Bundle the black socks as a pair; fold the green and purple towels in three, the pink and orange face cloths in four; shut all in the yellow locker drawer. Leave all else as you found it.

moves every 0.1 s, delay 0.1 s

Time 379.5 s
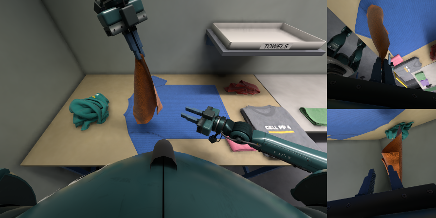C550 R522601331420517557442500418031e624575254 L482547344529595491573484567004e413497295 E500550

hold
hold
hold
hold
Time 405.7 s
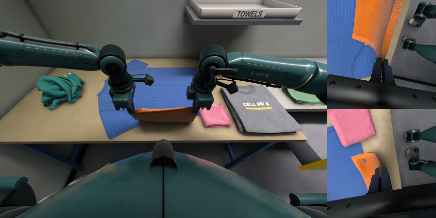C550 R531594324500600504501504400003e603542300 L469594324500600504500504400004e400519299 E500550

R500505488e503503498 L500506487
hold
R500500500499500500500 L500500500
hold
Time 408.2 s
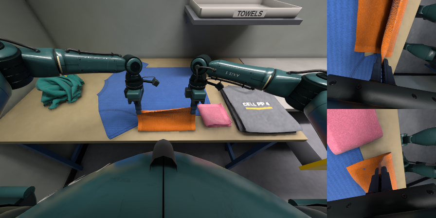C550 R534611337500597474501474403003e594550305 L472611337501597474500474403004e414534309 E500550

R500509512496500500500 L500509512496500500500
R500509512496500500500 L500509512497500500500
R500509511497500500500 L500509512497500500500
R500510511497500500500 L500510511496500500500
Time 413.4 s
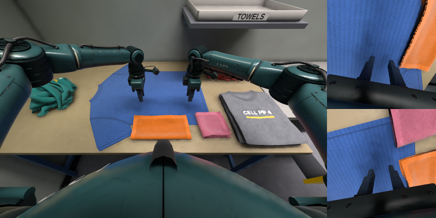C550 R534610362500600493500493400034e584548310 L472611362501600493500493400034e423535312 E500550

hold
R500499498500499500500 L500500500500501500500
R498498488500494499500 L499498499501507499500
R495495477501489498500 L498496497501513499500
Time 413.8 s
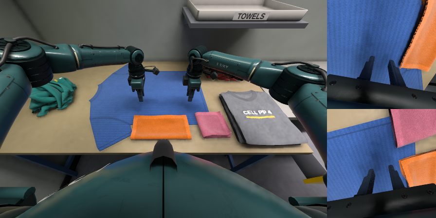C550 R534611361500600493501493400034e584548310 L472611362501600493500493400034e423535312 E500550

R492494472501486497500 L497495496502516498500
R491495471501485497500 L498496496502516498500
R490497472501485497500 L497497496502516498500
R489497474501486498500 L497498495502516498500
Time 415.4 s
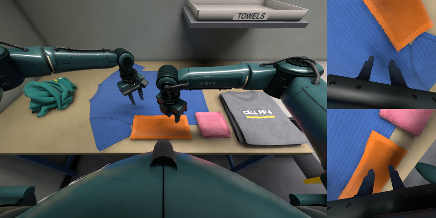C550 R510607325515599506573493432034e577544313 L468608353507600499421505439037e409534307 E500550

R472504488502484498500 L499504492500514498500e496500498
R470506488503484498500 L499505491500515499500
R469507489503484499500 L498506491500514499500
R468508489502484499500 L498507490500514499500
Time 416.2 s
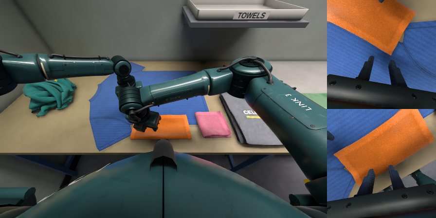C550 R485612316514597520596492472034e551546314 L467613345510599495403509476037e404536304 E500550

R460512493503484499500 L499511489500515499500
R463512495503485499500 L499511489500514499500
R475507497502490499500 L499507493500509499500
R491503499
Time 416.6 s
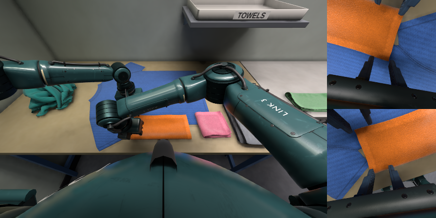C550 R469617313511596527599490494034e535548311 L467617341510599493401510497037e403539304 E500550

L501500500
hold
hold
hold
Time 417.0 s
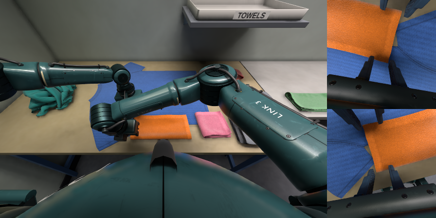C550 R467618312511596528599490497034e533548310 L467618340511599493401511500037e402539303 E500550

R500504501 L500505499e500498500
R500508502 L500509498
R501511502 L500512498
R501511502 L500512497
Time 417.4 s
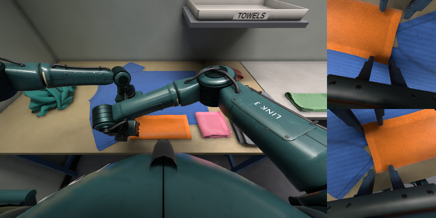C550 R467620313511596528599490497034e533549310 L467620340511599493401511500037e403539303 E500550

R501511502 L500512497
R500510502 L500510497
R500507501 L500507499500499500497
R500503500 L501503499500500500496
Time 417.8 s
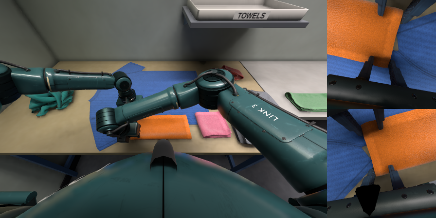C550 R467624314511596528599490497034e533551310 L467625339511599493401511500035e403542304 E500550

L501500500500500500500
L500499500500500500503
hold
hold
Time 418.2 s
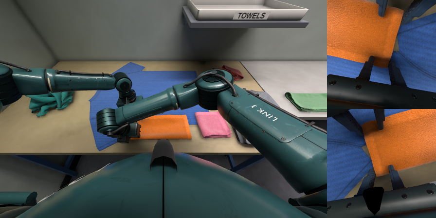C550 R467624314511596528599490497034e533551310 L467625339511599493401511499036e403542304 E500550

hold
L500501500
R500502501 L500503500
R500503501 L501504500
R500504501 L501504500
R500504501 L501504499
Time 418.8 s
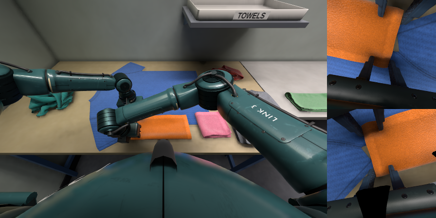C550 R467625314511596528599490497034e533552310 L467626339511599493401511499036e403542304 E500550

R501504501 L500504499
R501504501 L500504500
R501504501 L500504500
hold
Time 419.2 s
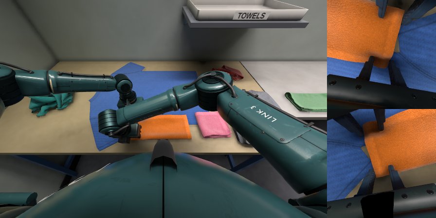C550 R467626314510596528599490497034e533552310 L467627339511599493401511499035e403543304 E500550

hold
R500502501
R500503501
R501503501
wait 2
R501503501499501500490 L500504500500500500490
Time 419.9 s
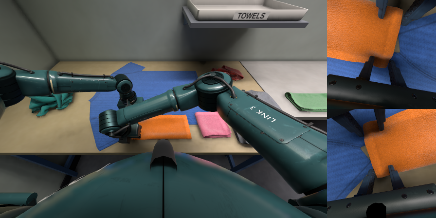C550 R467627314510595528599490497034e533553310 L467627339511599493401511499035e404543304 E500550

R501503501499501500490 L500504500500500500490
R501503501500500500490 L500503500500500500490
R500503501500500501496 L499503499
L499504499
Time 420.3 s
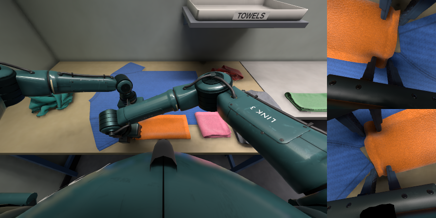C550 R467627315511596527599490497024e533553310 L467627339511599493401511499026e403543304 E500550

L498504500500500501497
hold
R499504500 L498504500
R499504500500500500490 L499504500499500501490
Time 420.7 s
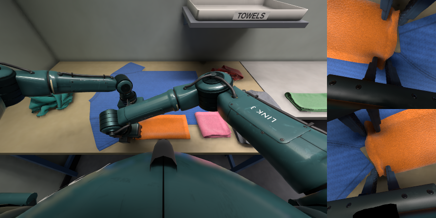C550 R467627315510596527599490496022e533553310 L467627339511599494401511499021e403543304 E500550

R499503500500500500490 L499504500499500501490
R499504500499500500493 L498505499500500501494
R500504500499500501493 L498504499500500500494
R500503500500500501493
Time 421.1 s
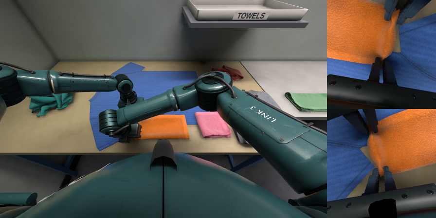C550 R467627315511596527599490496013e533553310 L467627339511599493401511499007e404543304 E500550

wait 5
L499505499
hold
L499504500
hold
hold
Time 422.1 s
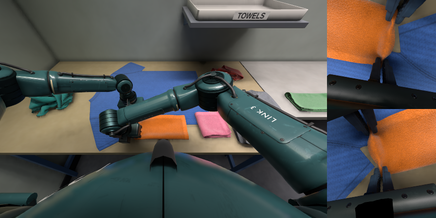C550 R467627315510596528599490496007e533553310 L467627339511599493401511499007e403544304 E500550

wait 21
R500504500
hold
hold
hold
hold
hold
hold
hold
hold
hold
hold
hold
hold
hold
hold
hold
R502498500499499501500 L501499499500500502500
R505493500499499502500 L504493499500500503500
R507489500500499503500 L507489500500501504500
R507486499500499504500 L508487501500501504500
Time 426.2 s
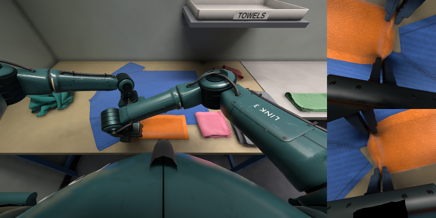C551 R469625314509596527600492497007e535552310 L469625338508599493400508499007e405543304 E500550

R507487499500499503500 L508487500500500503500
R508488500500499503500 L507487500500500503500
R508488500500499503500 L508487500500500503500
R509488500 L509488500500500503500
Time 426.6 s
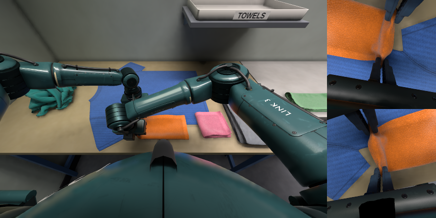C550 R472619314504596527600497499007e541548313 L472620338504600493400504500007e408540306 E500550

R510488500500500502500 L510488500500500503500
R509488500500499502500 L510488500500501503500
R510488500500499503500 L510488500e512489505
R510489500 L510489500500500502500e510491504
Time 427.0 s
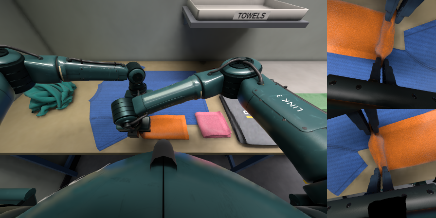C550 R476614314500596527600500500006e547545314 L476615338499600493400500501007e412537308 E500550

R511489500500500502500 L510489501500500503500e511493504
R511490500499499502500 L511491500500500503500e514495505
R512491500499499503500 L512491500500500503500
R511491500500499503500 L512491500500500503500
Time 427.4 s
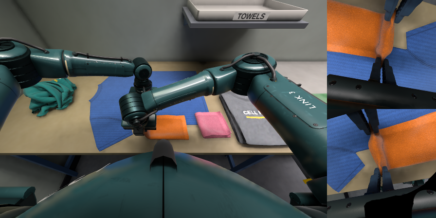C550 R480610314497596527600503501006e554543315 L480611338496600493400496500007e417534310 E500550

R512492500500499503500 L512492500500500503500
R512493500500499503500 L512492500500500503500
R513493500 L513493500500501503500
R513494500500500503500 L513494500500501503500
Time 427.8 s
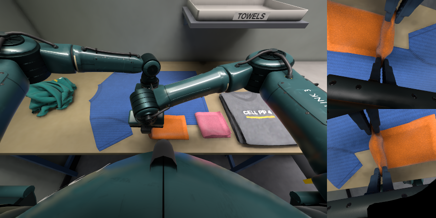C550 R485607314492596527600507502006e561541315 L485607339492599493400492501006e423532312 E500550

R513494500500499503500 L513494500500500503500
R514494500500499503500 L514494500500500503500
R514495500500499503500 L514495500500500503500
R514496500500499503500 L513496500500500503500
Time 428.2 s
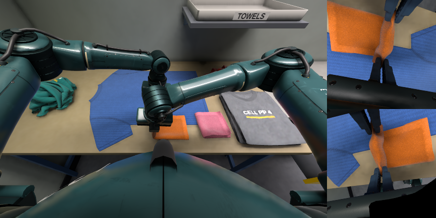C550 R491604314488596527599511503006e569540314 L491605338487599493401487501006e430531314 E500550

R509498500 L509497500
hold
hold
hold
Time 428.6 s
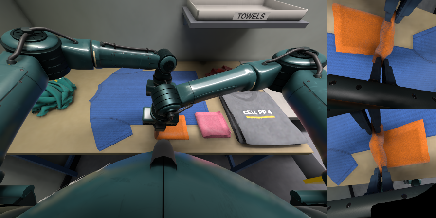C550 R494604314486595527599514504006e575540313 L494604339485599493401485501006e435531314 E500550

hold
R500500500
hold
R504501500500500501500 L504501500
R510502500500500502500 L510502501500500502500
R515503500500499503500 L515503502500500503500
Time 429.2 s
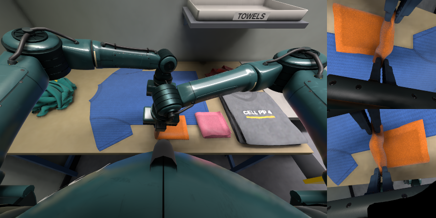C550 R495604314485595527599514504006e576540313 L495604339485599493401485501006e435531314 E500550

R515504501 L516504502501501503500e521501501
R514504500500500502500 L514505502501501502500e521500501
R514505500500500503500 L514505501500500502500
R514505500501499503500 L513505501500500503500
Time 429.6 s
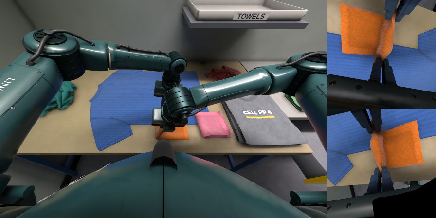C550 R501605314482595527598518504006e584541311 L501606339482598494402482502006e443532315 E500550

R514506500500499503500 L513505501
R513506500500499502500 L513505502501500503500
R513507500500499502500 L513506502501500503500
R513507500500499503500 L513507501500500503500
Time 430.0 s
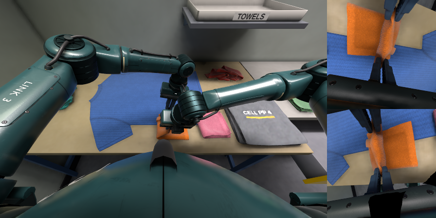C550 R507608314478594527598521506006e592543307 L507608340477597494403478502006e451534315 E500550

R512508499500499503500 L512508500500500503500
R512509499500499503500 L512508500
R512509499 L512509500500501503500
R512509500500500503500 L511510500500501503500
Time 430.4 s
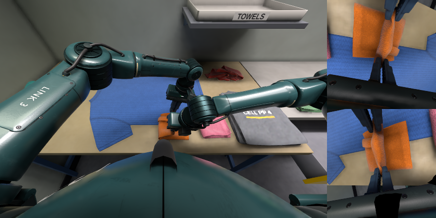C550 R512611314474593527596525507006e599545303 L512611340474596494403474502006e459537313 E500550

R511510500500499503500 L511510500501500503500
R511511500 L510510501501500502500
R510511499499499502500 L511511500500500502500
R510511499 L510511500
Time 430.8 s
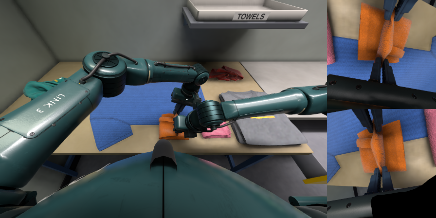C550 R516615314470592527596528508006e605547298 L516616340470595494405470502006e467541311 E500550

R510511500 L510512500
R510512500 L509512501
R509513500 L509512500
R507509500 L507509501
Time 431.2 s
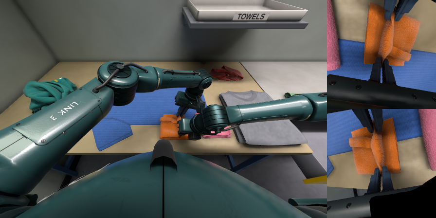C550 R520620314469591526595530508006e609549295 L520620340470595493405470502006e473546309 E500550

R503504499
hold
hold
hold
R501501500500500499518 L501500500500500499518
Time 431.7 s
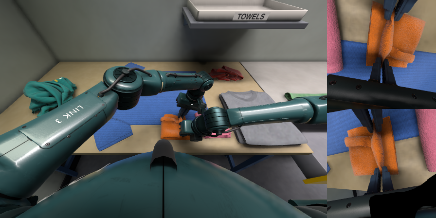C550 R522622314469591526595530508006e611550293 L522622340470595494405470502006e476548307 E500550

R502501500500501497524 L502500501500500497524
R506501499500502494500 L506500501500500495500
R510500500500502491500 L511500500500500492500
R515500500500503490500 L516500499500499490500
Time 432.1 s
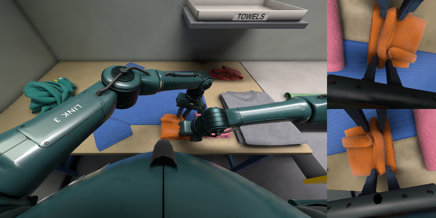C550 R523622314474593527596526507027e609550294 L523622340473596494404473502027e475548308 E500550

R517498501500503490500 L517499500500499489500e494496503
R513493500500503491500 L513494499500499490500
R505487500500502492504 L505486500500499492504
R499475500500502493500 L499475500500500493500
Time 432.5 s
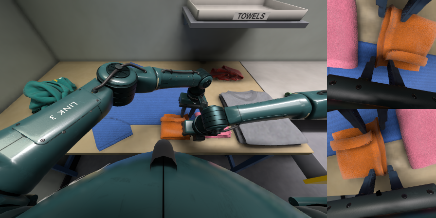C550 R529621314488595527599512503030e608548296 L529621340487599494401487501030e472546309 E500550

R496469500500502494500e488478512 L497468500500500493500
R497478499500501496500 L498477499
R499491500 L499491500
hold
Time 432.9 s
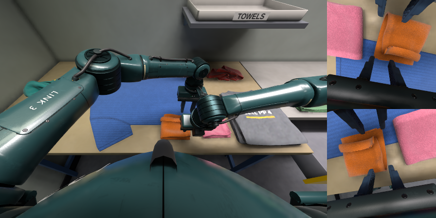C550 R528611314496596528600504501034e604541300 L528611340496600494400496501034e464540312 E500550

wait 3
R500500500
hold
hold
R489500501502500500507 L489501495498500499511
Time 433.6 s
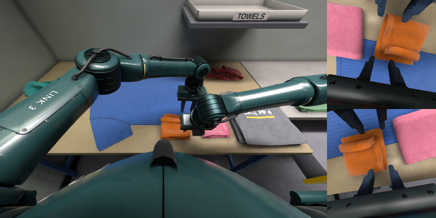C550 R528611314497596528600503501034e603541300 L528611340496600493400496501034e464540312 E500550

R480501502504501499515 L478502490496500498523
R476503502505501498500 L473503490496499498500
R478504502506501499510 L476503490496500498522
R482505502506500499500 L481504490495500499500e477499502
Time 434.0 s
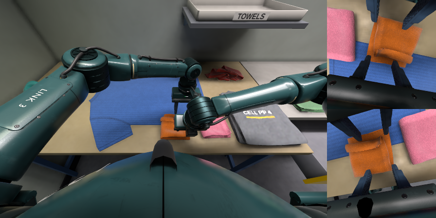C550 R522611315498595532600502500049e596542305 L521612337498599490400498500055e455540314 E500550

R485505503505500499503 L483505491495500499510
R487506503504500499500 L487506493496500499500
R490508503503501499500 L489507494
R492510502 L492509495
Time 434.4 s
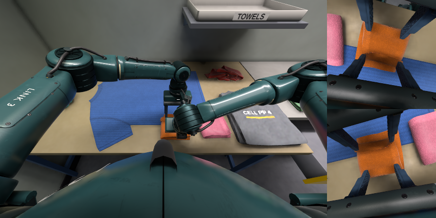C550 R515614316500592539600500500059e587545309 L514614333500599484400500500074e447541315 E500550

R494512502501500500500 L493511496499500500500
R496513501 L496511498
R498512501 L498510499
R499511500 L499509499
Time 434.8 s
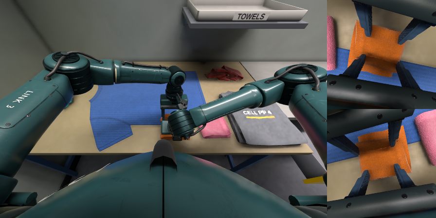C550 R512619317500591541600500499059e583548310 L511618332500598482400500501074e444543315 E500550

R500510500 L500509500
R500509500 L500509500
R500508500 L500509500
hold
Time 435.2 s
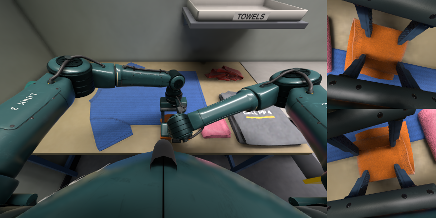C550 R512623317500591541600500499059e582551310 L511622331500598482400500500074e444545315 E500550

R500502500 L500502500
hold
L500501500
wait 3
L500501499
hold
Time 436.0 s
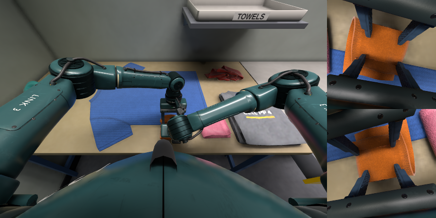C550 R512624317500591541600500500059e582551310 L511623331500598482400500501074e444546315 E500550

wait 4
R500501501
hold
hold
R500501500
R500502500
hold
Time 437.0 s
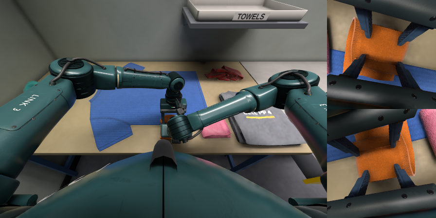C550 R512624317500591541600500500059e582551310 L511623331500598482400500501074e444546315 E500550

hold
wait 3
R500501501 L500501503
L500501506
L500501507
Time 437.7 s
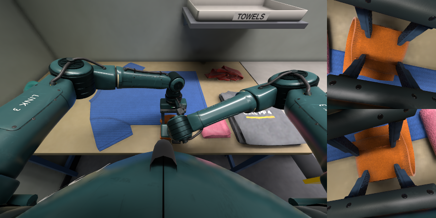C550 R512624317500591541600500500059e582552310 L511623332500598482400500500074e444546315 E500550

L500501507501499500500
L500501508
R500502500 L500501508
L500501508
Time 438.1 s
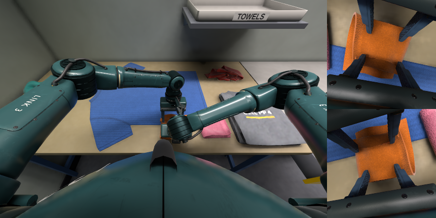C550 R512624317500591541600500499059e582552310 L511623334500599483400500500074e445547315 E500550

L500501507
L500502507
L500502507
L500501508
